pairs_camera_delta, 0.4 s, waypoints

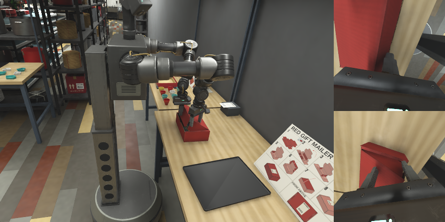R 178 71 1242, -6 84 54, -76 31 -57, 66. L 93 17 1350, -6 91 42, -98 3 -20, 0. Base. Camera 787, 6 -88 -48

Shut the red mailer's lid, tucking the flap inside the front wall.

R: position x=-3 y=+4 z=+2 rotation rx=-0.1 ry=+0.2 rz=+0.6 grip=-1 | L: position x=+5 y=+5 z=+5 rotation rx=+0.0 ry=+0.6 rz=-0.1 grip=+1 | base forward=+0 left=+0 turn_left=+0.0
